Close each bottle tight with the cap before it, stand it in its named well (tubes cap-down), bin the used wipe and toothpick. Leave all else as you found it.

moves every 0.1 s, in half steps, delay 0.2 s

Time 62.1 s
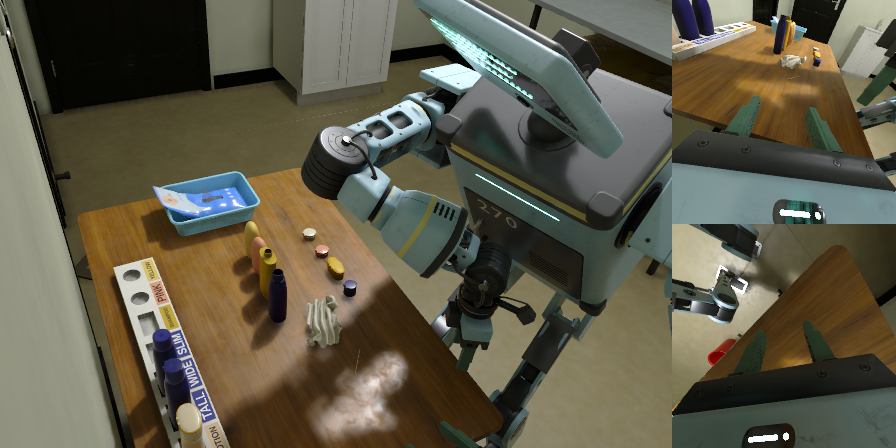C539 R574713420500600500493500400052e510631452 L553711375443524579581500559064e657689356

B500491497
B501485495
B501480493
B502476492
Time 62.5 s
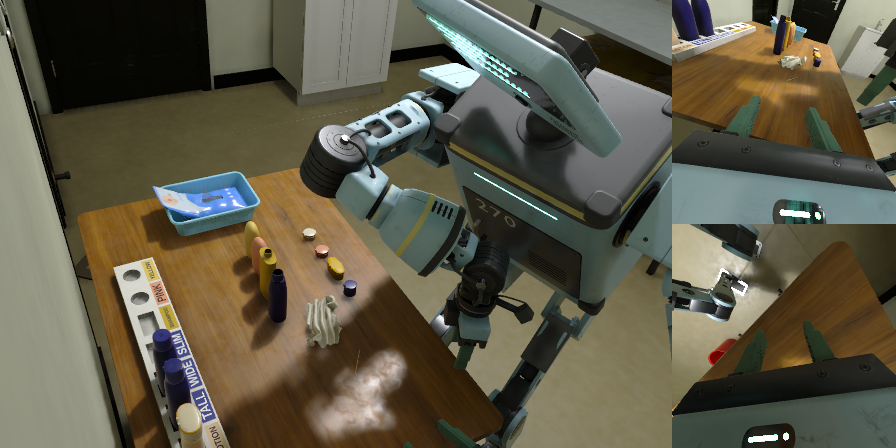C539 R573713421500600500492500400052e509631454 L552711377443524579581500558064e655689357

B502473491
B502469490
B502467489
B502465488
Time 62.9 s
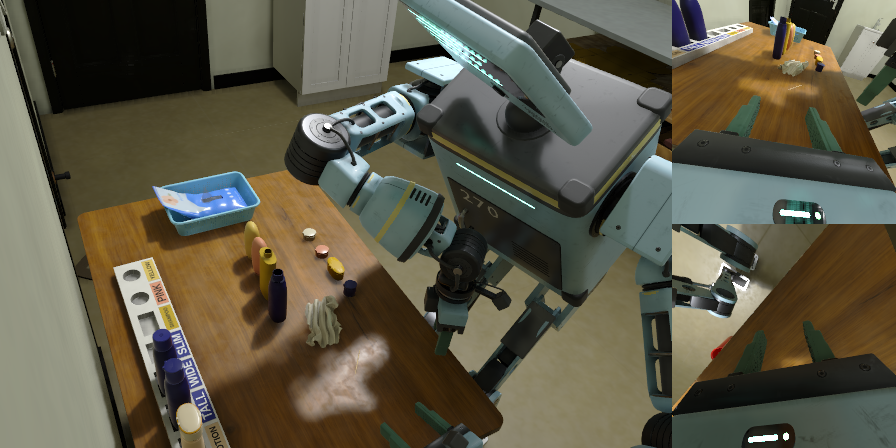C539 R564713429500600500490500401052e501631463 L542711385445524580583500556064e645689363

B502464488
B502463487
B502463487
B502464488
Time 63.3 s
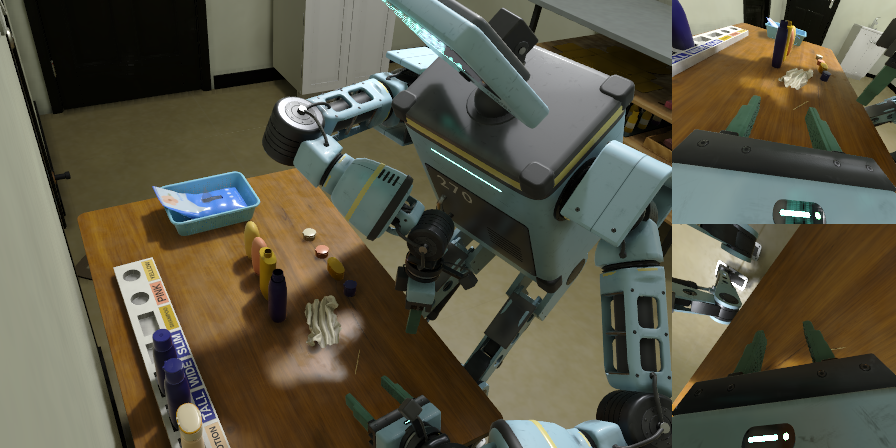C539 R552713442500600500486500401052e489631478 L528711399448524582585500553064e630689373

B502464488
B502467489
B502470490
B502473491
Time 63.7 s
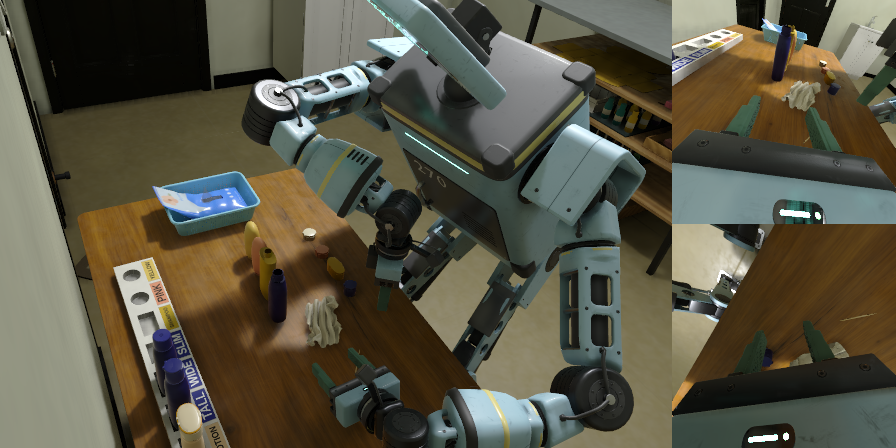C539 R537713457500600500482500402052e475631498 L511711415452524584587500550064e611689387

B502477492
B501481494
B501486495
B501491497
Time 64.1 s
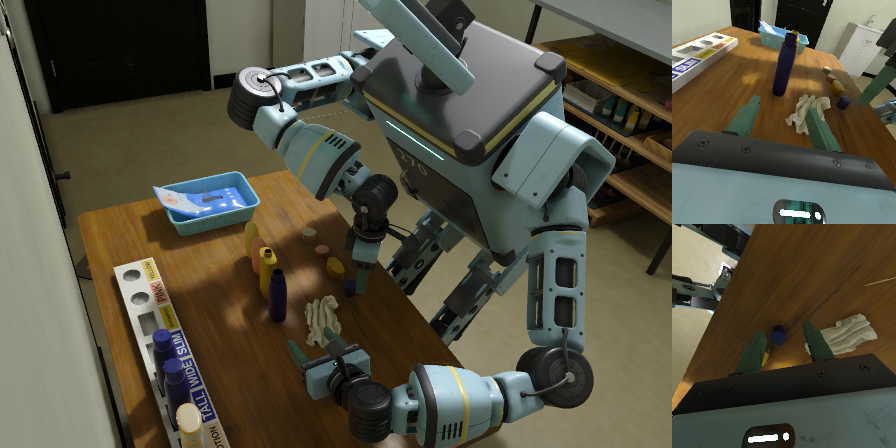C539 R528713467500600500479500402052e468631508 L501711426454524585588500547064e601689394

B500495498
hold
hold
hold
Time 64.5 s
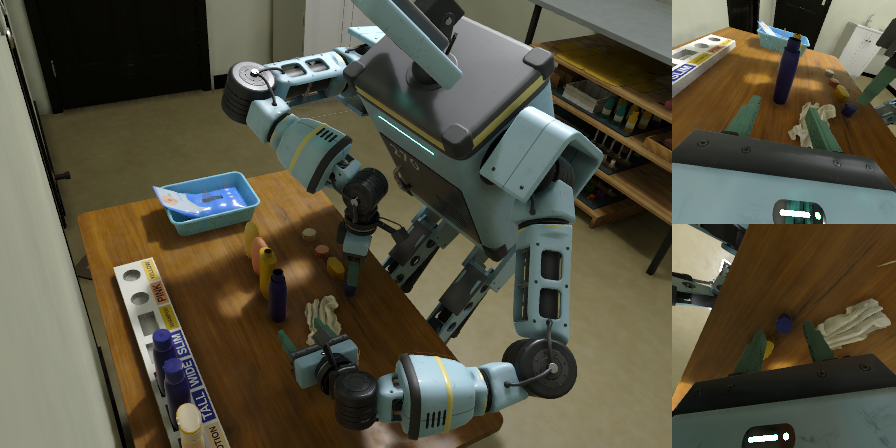C539 R526713470500600500479500402052e466631511 L498711430455524586588500547064e599689396

hold
hold
hold
R494508503 L491498507500504500500
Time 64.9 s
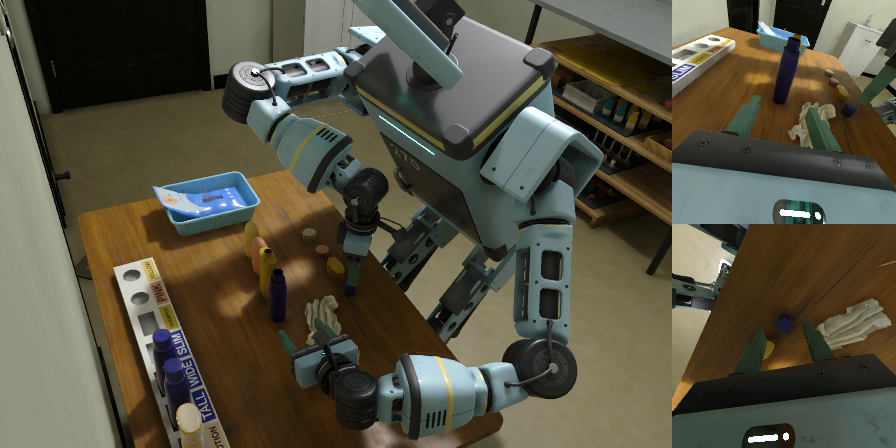C539 R526713470500600500479500402052e467631511 L499711429455524586588500547064e599689396

R488518503 L482498518500508500500
R490534503 L474498539
R496546500 L469500557
R500548500 L466500567
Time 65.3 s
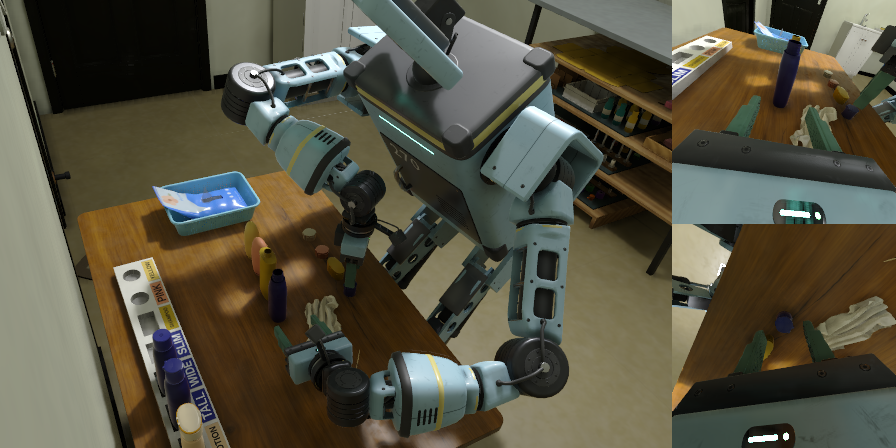C539 R524717471500600500479500402052e466634512 L495711434458524587590500544064e594690397

R502542500500498500460 L466500569
R500528500500500500460 L468498565
R500514500500500500460 L473500557500500500460
R500504500500500500465 L481500538500500500460
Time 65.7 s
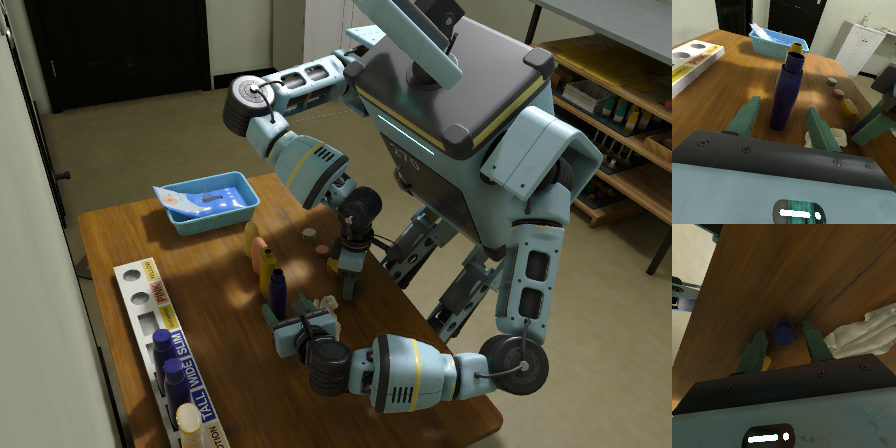C539 R524725471500600500479500402042e466639511 L489711447458524587590500543064e590693400

R500502500 L490500519500500500460
L497500506500500500460
hold
hold
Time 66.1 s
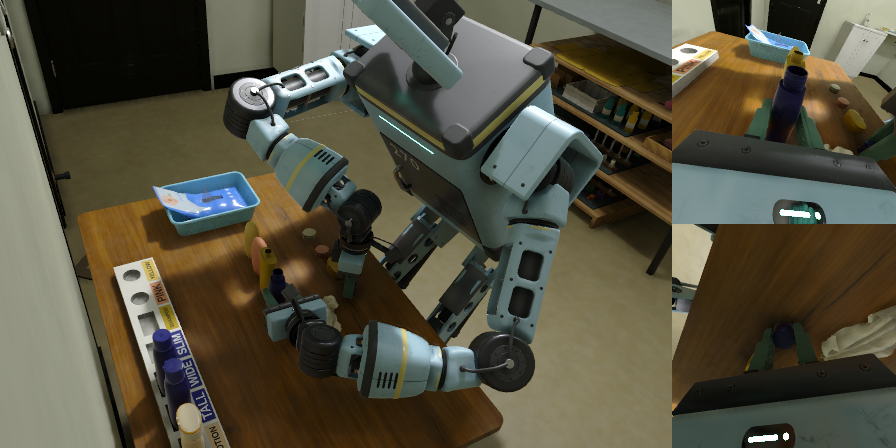C539 R524726471500600500479500402027e467640511 L486711454458524587590500543033e586695403

R500496500
R500480500
R496460498500498500500
R483436494500488500500e491452513
R470420485500478500500e486442521
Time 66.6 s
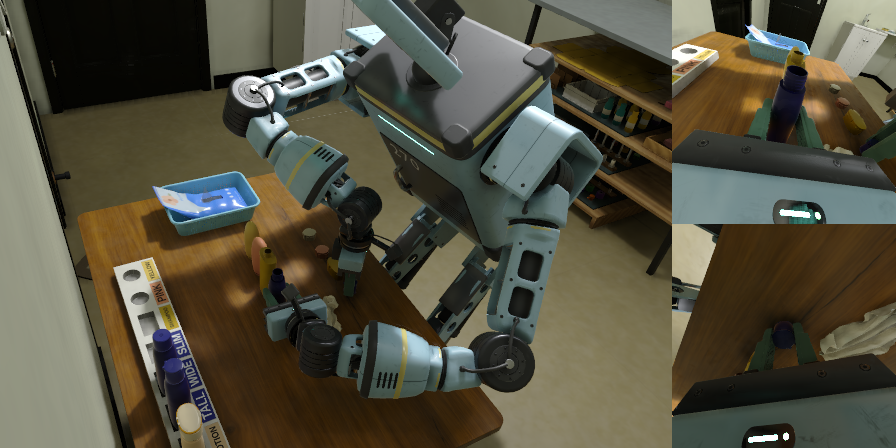C539 R524723471500600500479500402027e466639511 L486711454458524587590500543032e586695403

R451412474500464500500e483444530
R437412466502452500500e481454534 Le500502500
R426412459500446498500e483460534 Le498502500
R424418459500444498500e485470532
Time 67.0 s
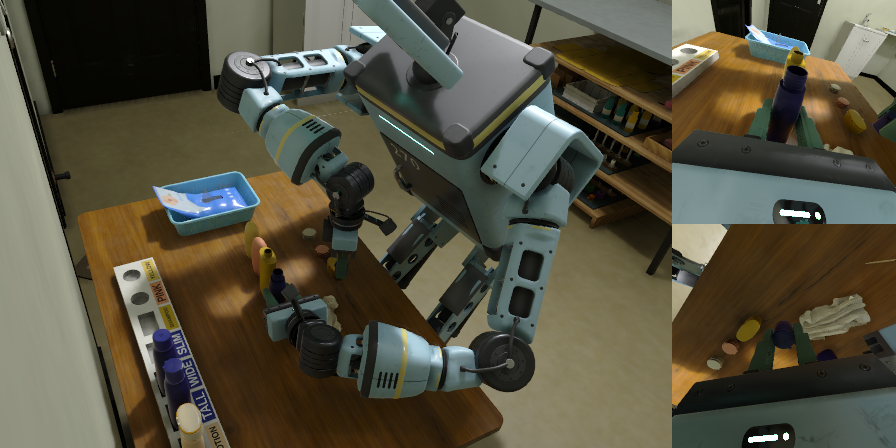C539 R514704466500600500505500400027e463626518 L486711454458524587590500543032e586695403

R424434457500442500500e492482519
R426456459500442500500e495494511
R428478461498446500500e496506504 Le501496494
R437494466498452500500e498512498
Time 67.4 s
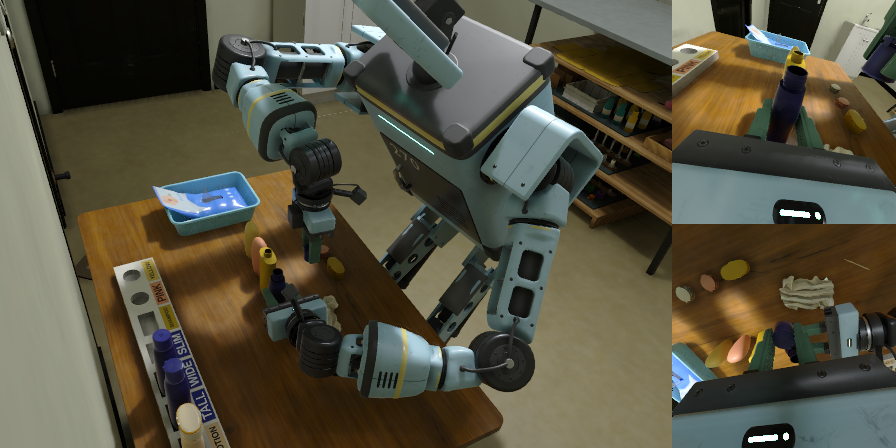C539 R500690457500600500540500409027e461622522 L486711454458524587590500543032e586695403

R453500474500464500500
R472502485500478500500
R487502493
hold
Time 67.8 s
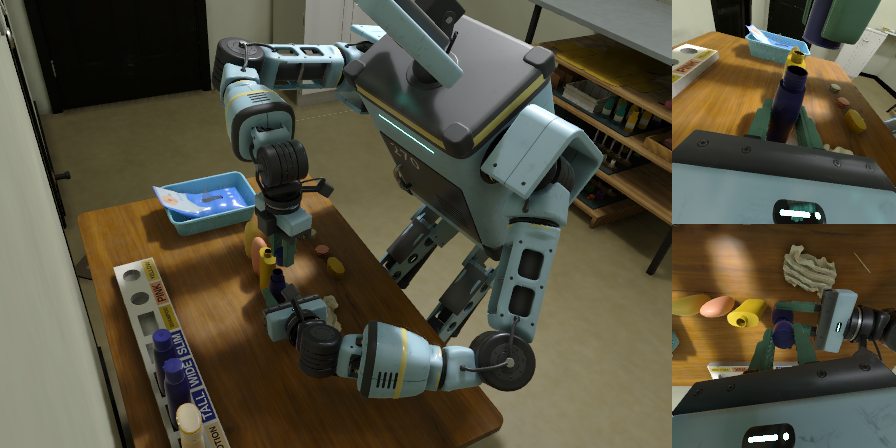C539 R487688451500600501567500426027e460624522 L486711454458524587590500543032e585694402

hold
hold
R498508502
R496514502
R496524502
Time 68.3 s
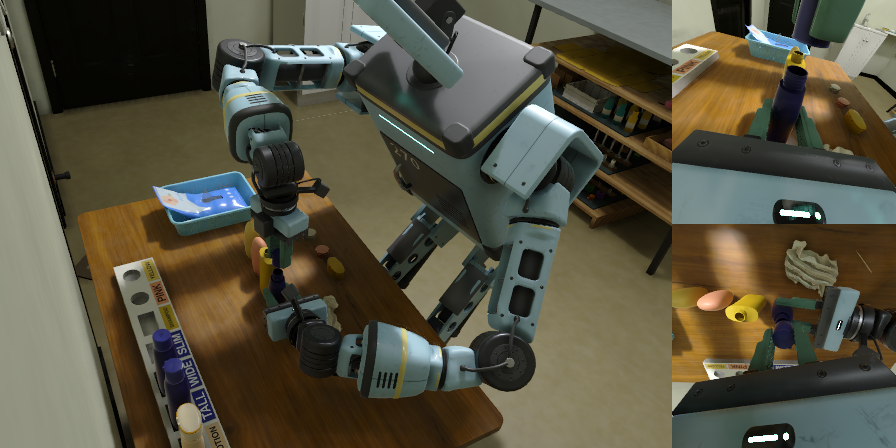C539 R487688450500600500568500427027e460624522 L486711454458524587590500543032e586694402

R498530500
R500532500
R502526500
R500522500
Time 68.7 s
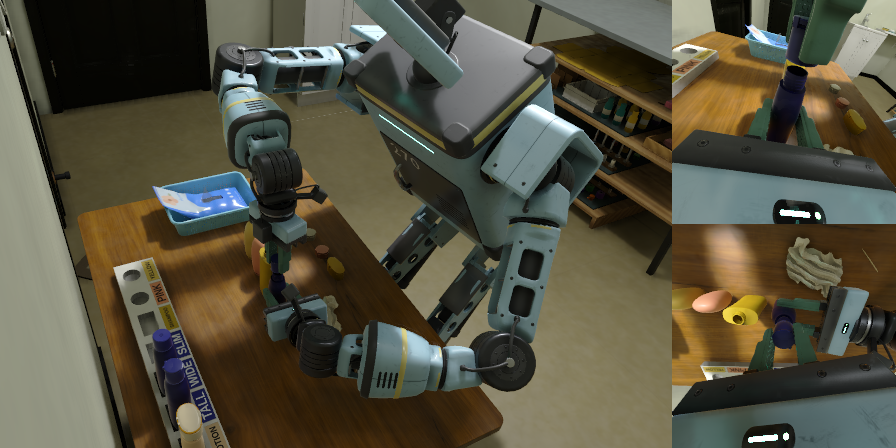C539 R486693451500600500568500427027e459627522 L486711454458524587590500543032e586694402

R500518500500506500500
R500510500500530500500e502494498
R500506500500560500500
R500506500500588500500
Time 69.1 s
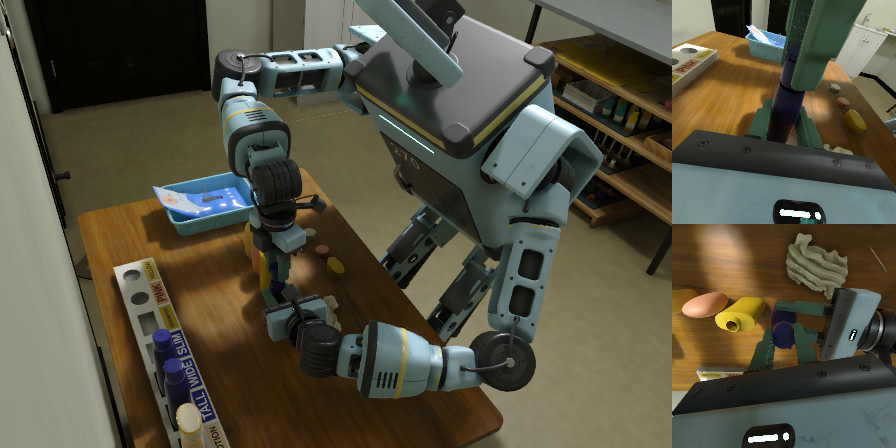C539 R486698451500600500567500426027e459629522 L486711454458524587590500543032e585694402

R500506500502606500500e502494498
R500506500502614500500
R500506502502616500500
R500506502502616500500e504490496
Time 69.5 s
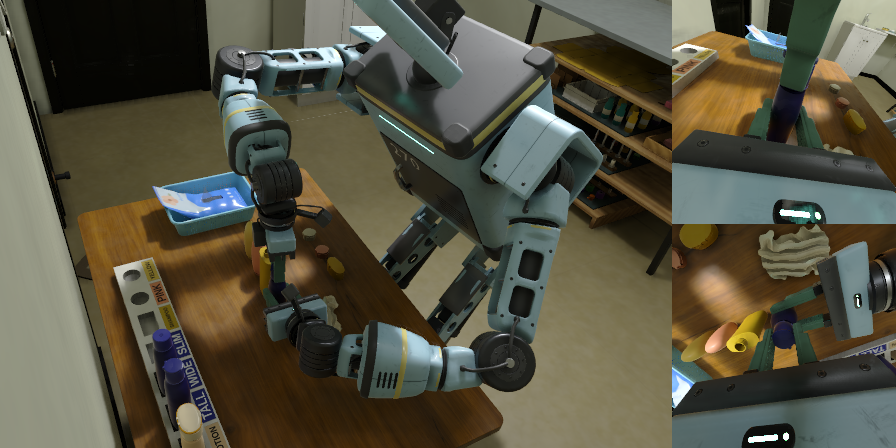C539 R486698451500600500514500401027e460627522 L486711454458524587590500543032e585694402

R500506502504616500500
R502506502504616500500e507486493
R502506502504618498500
R502506502504616498500e506488495
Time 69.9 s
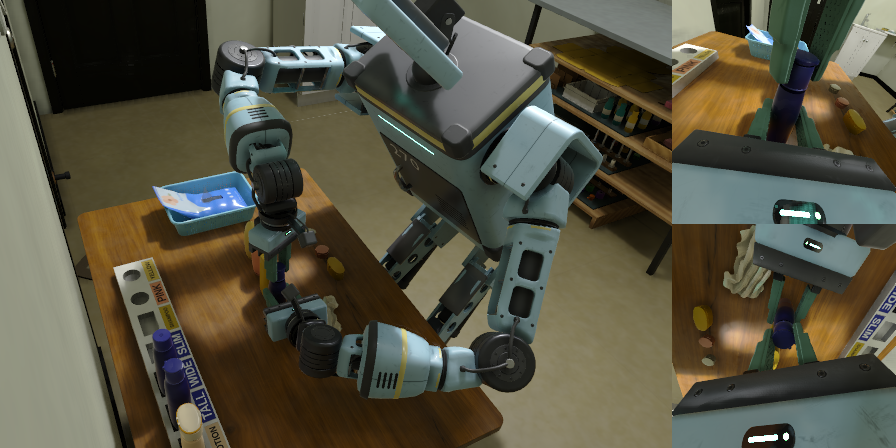C539 R486698451500600499435499424027e460625522 L486711454458524587590500543032e586694402

R502506502504616498500
R504504502504618498500e506490495
R504504502504616498500
R504504502502616498500e508484495
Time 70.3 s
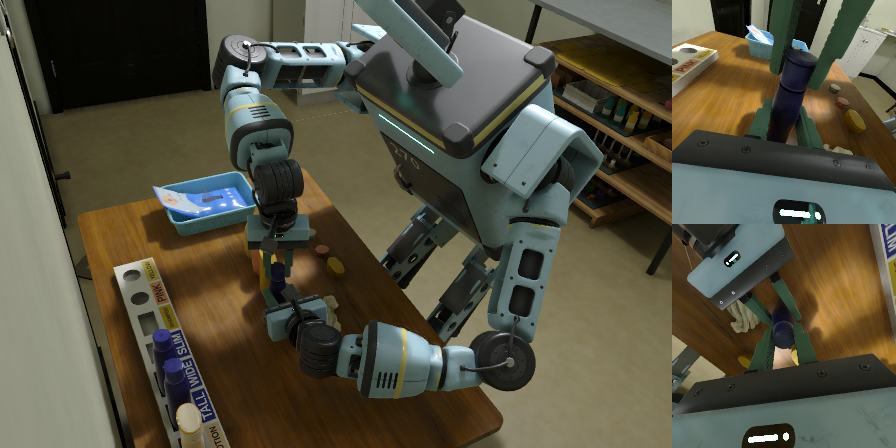C539 R486698451499600499401499511027e461621521 L486711454458524588590500543032e585694402

R504504500502616498500
R504504500502618498500e509482493
R504504500502616498500
R506504499502616498500e510482495
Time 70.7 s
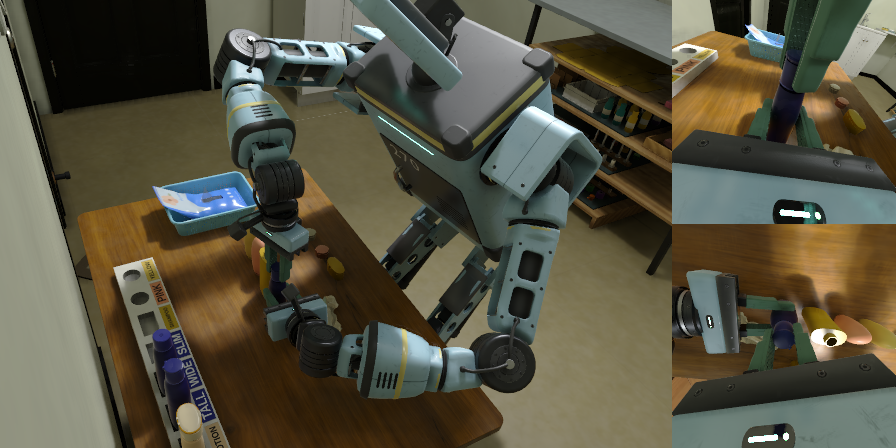C539 R486698451499600500434499576027e463619520 L486711454458524588590500543032e586694402

R506504499500616498500
R506504497500616498500e512480495
R504504498502612496500
R506504497500590496500e513480493
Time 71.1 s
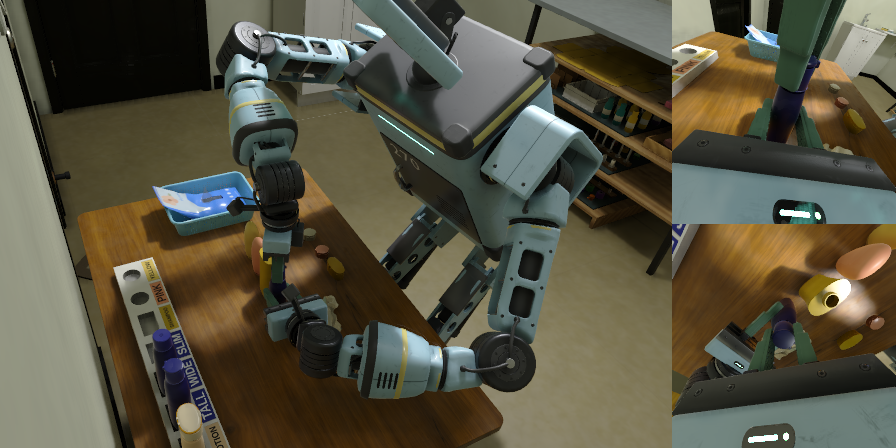C539 R486698451498600500514500599027e465614519 L486711454458524588590500543032e586694402

R506504497500566498500
R506502497500536498500
hold
hold
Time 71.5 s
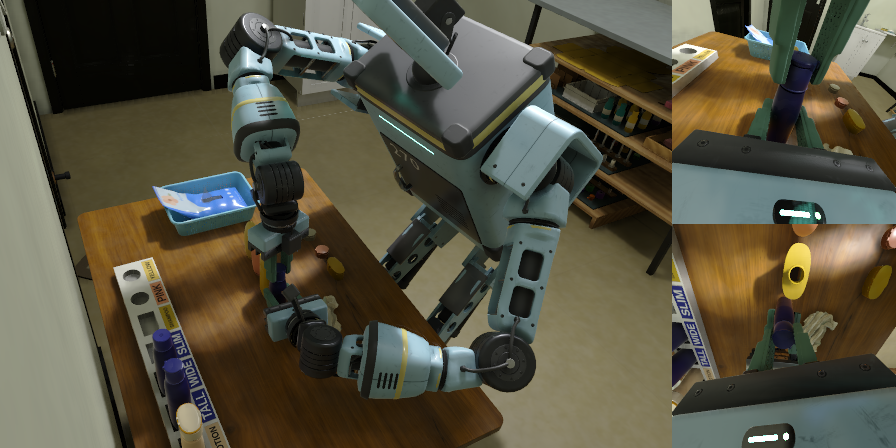C539 R486698451499600500573501569027e468610518 L486711454458524588590500543032e586694402

R504504500500500498510
hold
hold
hold
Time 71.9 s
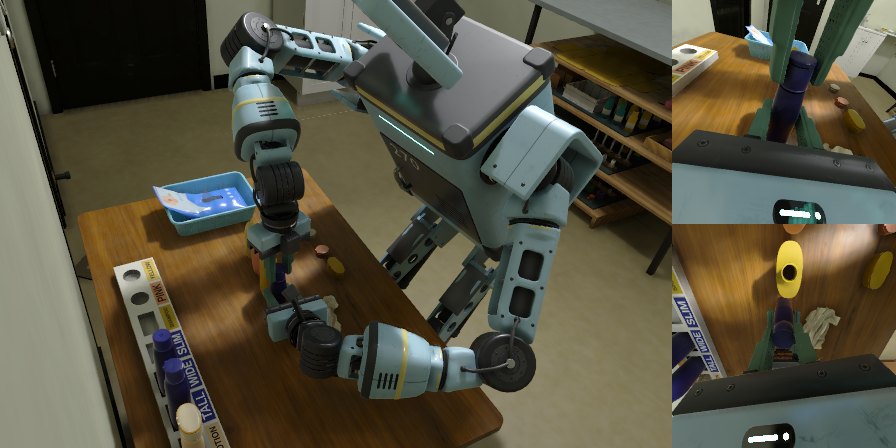C539 R486698451499600500576501564035e468610517 L486711454458524588590500543032e586694402

R500498500500496498500
R500498500500478498500
R500500500500454500500
R500500500498424500500
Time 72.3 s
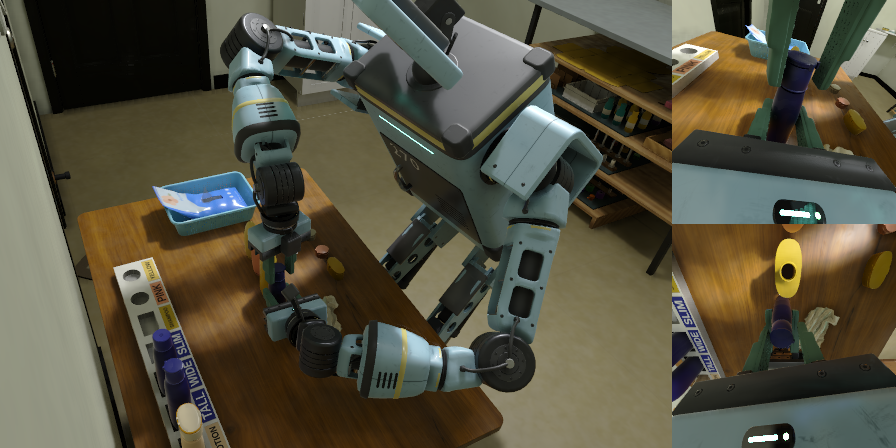C539 R486699451500600500576500565036e467610517 L486711454458524587590500543032e586694402

R498500500498398500500e489516507
R498500502498388500500
R500500502498386500500
R500500500500388500500e490520505
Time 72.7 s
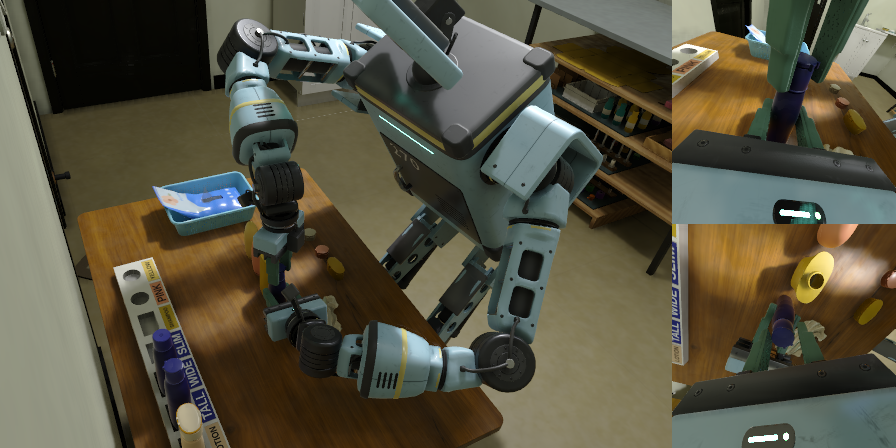C539 R486698451500600500532500595037e465613519 L486711454458524587590500543032e586694402

R500500500500388500500
R500500500498388500500e492516505
R498500502498386500500
R498498500498386500500e494514503
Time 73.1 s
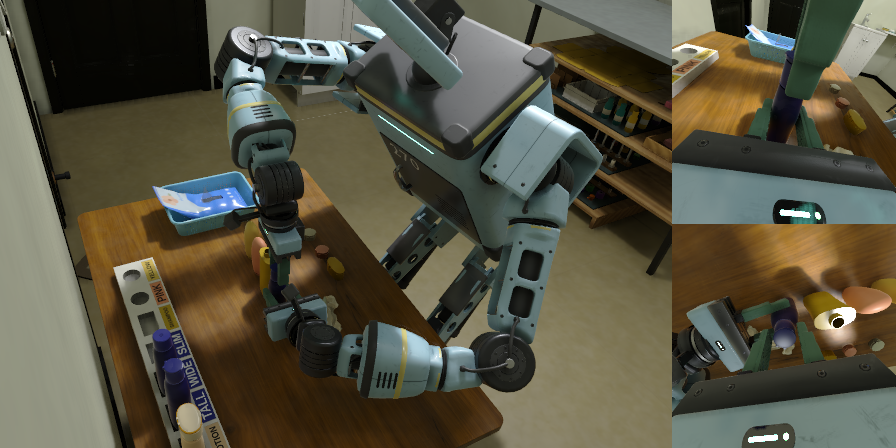C539 R487698451500600500451500587037e463618520 L486711454458524587590500543032e586694402

R498500500500386500500
R498500500500388500500e496514500
R498500500498388500500
R500500500498388500500e496512502
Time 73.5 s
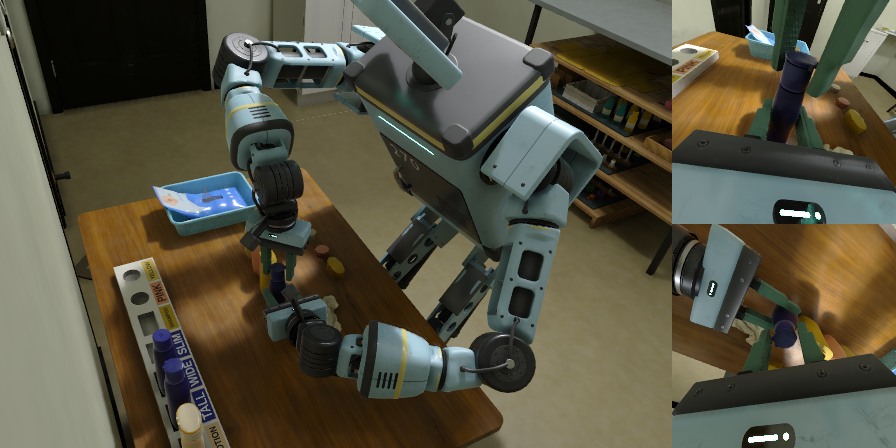C539 R486698451500600500402500521037e461622521 L486711454458524587590500543032e586694402

R500502500498386500500
R498500500498386500500e496510502
R498500500500386500500
R500498498500386500500e500510498
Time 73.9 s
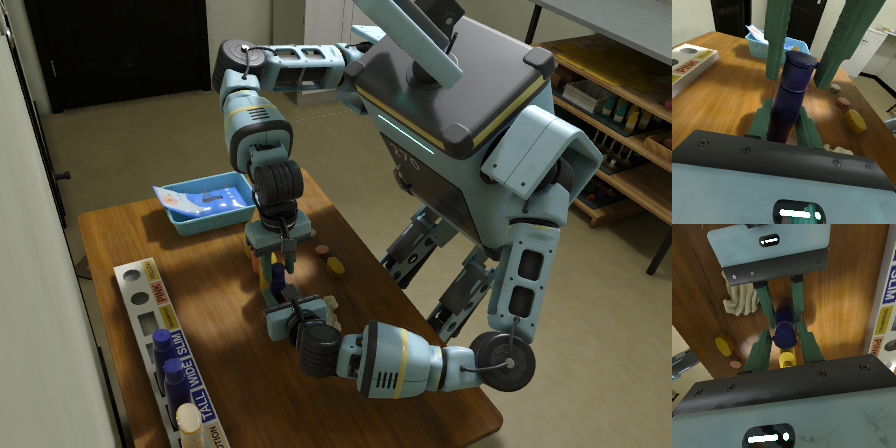C539 R486698451500600500419500441037e460625521 L486711454458524587590500543032e586694402

R500500498498392500464
R500500500498412498500
R500502502500440500500e498504502
R500500500500468500500
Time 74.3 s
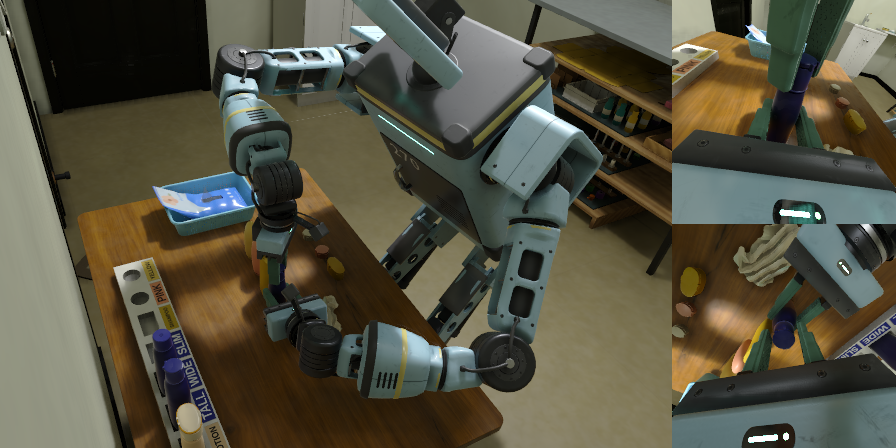C539 R486698451500600500497500400027e459628522 L486711454458524587590500543032e586694402

R500500500500492500500
R498502500500514500500
R500502500500532500500
R500502500502564500500e504492496
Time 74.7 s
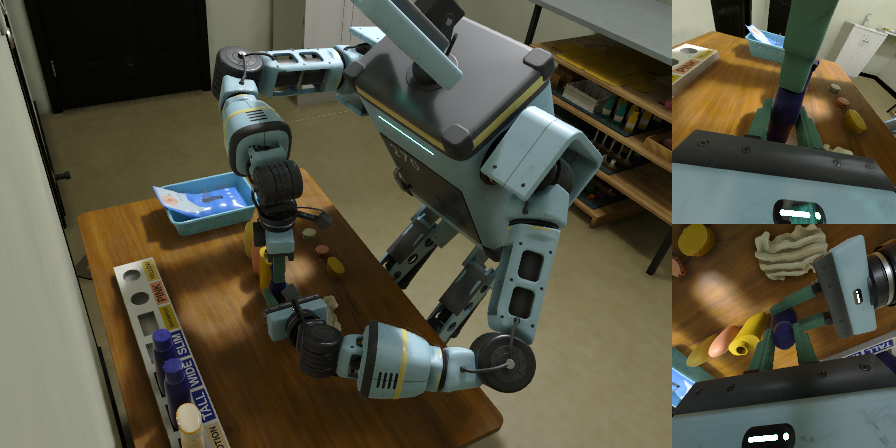C539 R486698451500600500516500401026e459628522 L486711454458524587590500543032e585694402

R500502500502594500500
R500502502502608500500e502488500
R500502502502612500500
R500502502504612500500e502490496
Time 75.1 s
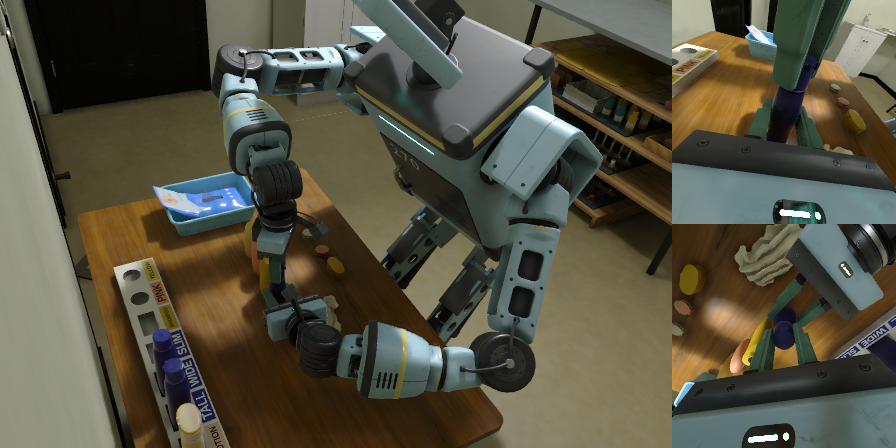C539 R486698451500600500472500404026e460627522 L486711454458524588590500543032e585694402

R502502502504612500500
R502502502504612500500e506488495
R502502502504614498500
R502502502504612498500e506484497
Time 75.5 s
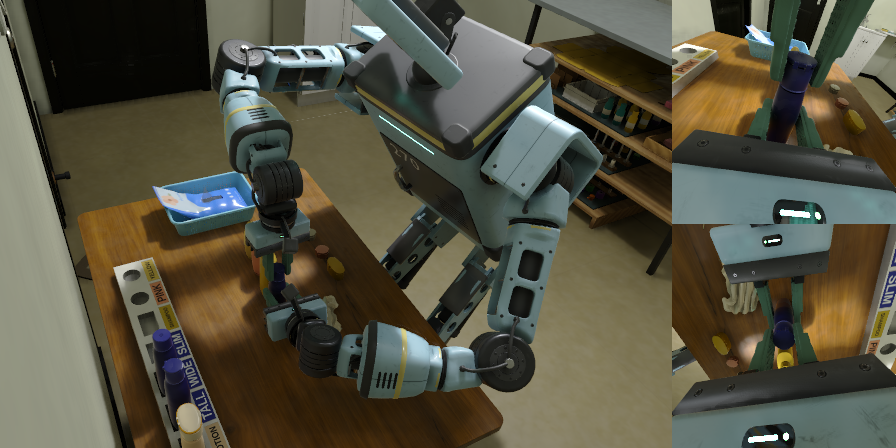C539 R486698451500600499410499456026e460624521 L486711454458524588590500543032e585694402

R504502502504612498500
R504502500504612498500e508484495
R504502500502612498500
R504502500502614498500
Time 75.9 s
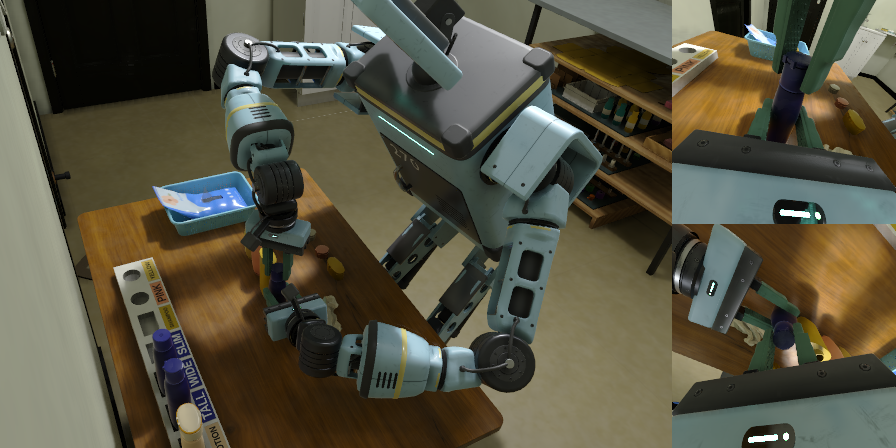C539 R486698451499600499408499538026e461621521 L486711454458524588590500543032e585694402

R506502499502614498500e509484493
R506502497502614498500
R506502497502612498500e512478495
R504502498500606496500
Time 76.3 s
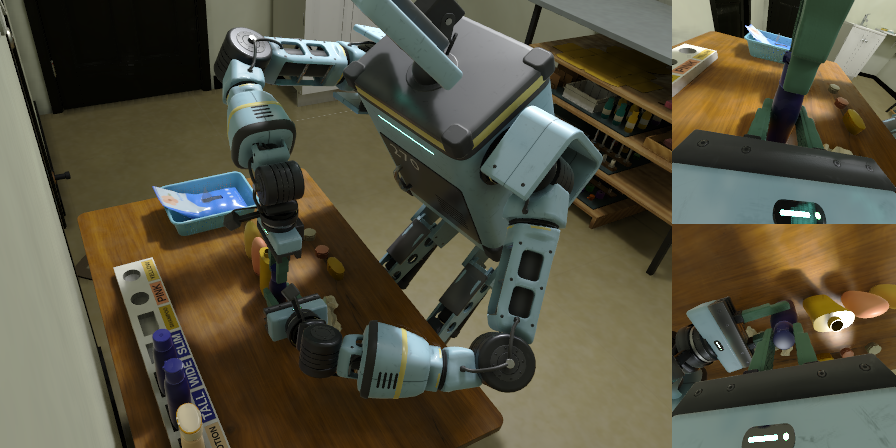C539 R486698451499600500467500594026e463617520 L486711454458524588590500543032e586694402

R504502498500598498500
R500502500502572500500
R498502500502548500500
R498502500500526500500
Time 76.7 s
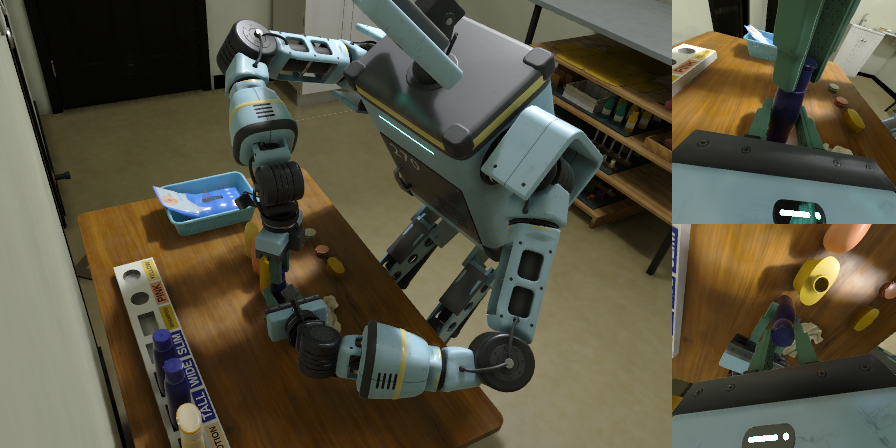C539 R487699451500600500547500588027e465613518 L486711454459524588591500542032e585694402

hold
hold
R500502500502502500515
hold
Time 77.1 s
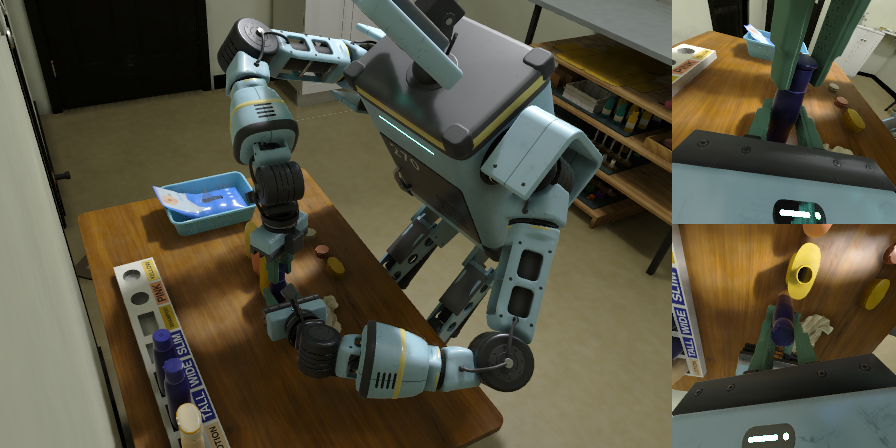C539 R487699451500600499559501581026e466613518 L486711454459524588591500542032e585694402

hold
hold
hold
R498500500498490504500e506490497
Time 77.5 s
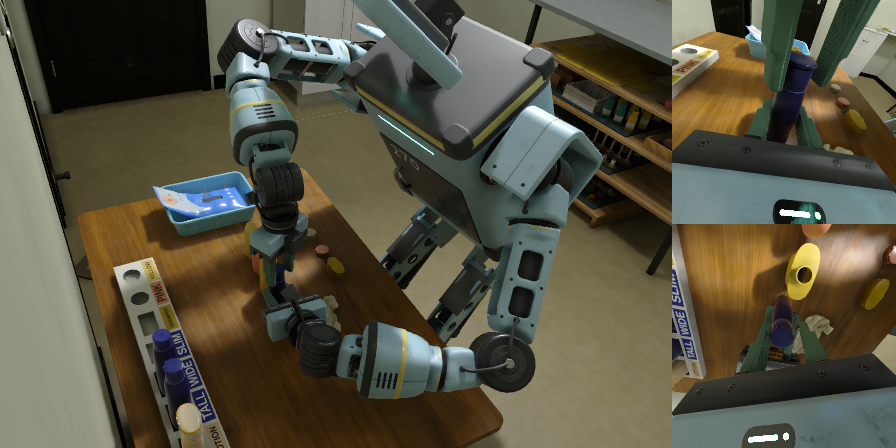C539 R487699451500600500560500580041e466613518 L486711454458524587590500544032e586694402

R498500500495474511500
R500500500494452521500
R498500498493434531500
R498502498495426537500e525468488
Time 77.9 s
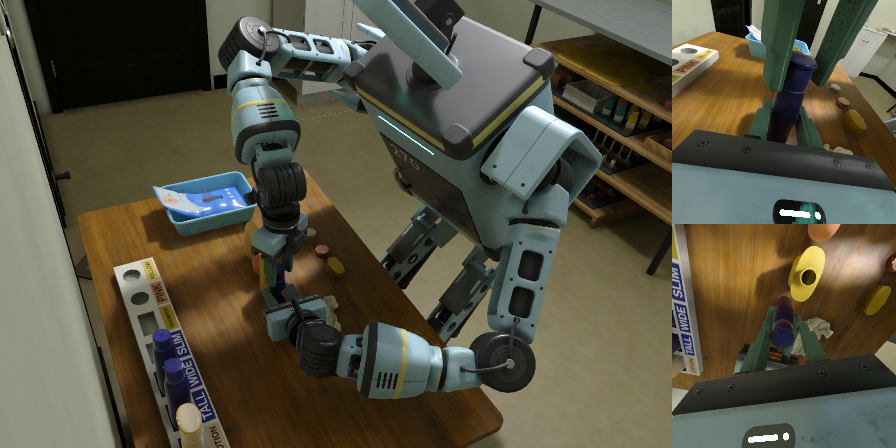C539 R486699451497600499552503585041e467611518 L486711454458524587590500543032e586694402

R498500500500422540500
R498498500506424542500e519486486
R498500500508432539500
R498500498507450531500
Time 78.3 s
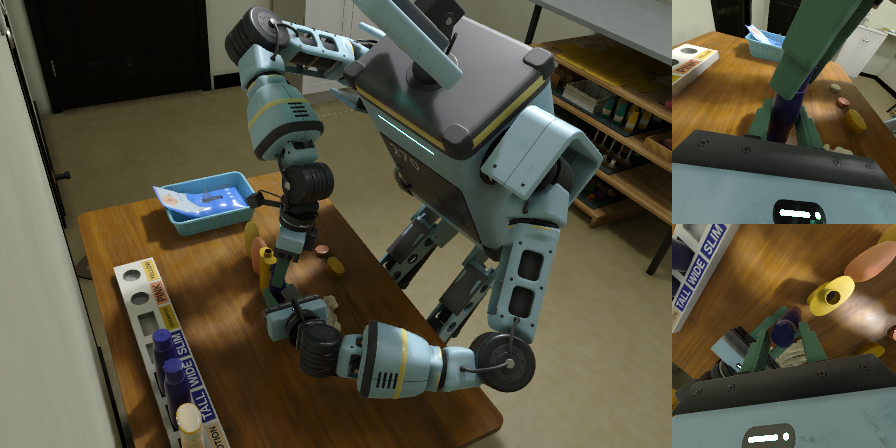C539 R486699451474596488499512599041e471605516 L486711454458524587590500543032e586694402

R498498500506470522460 L500500500500500500532
R500498500505486512500
hold
R500500500500500500500
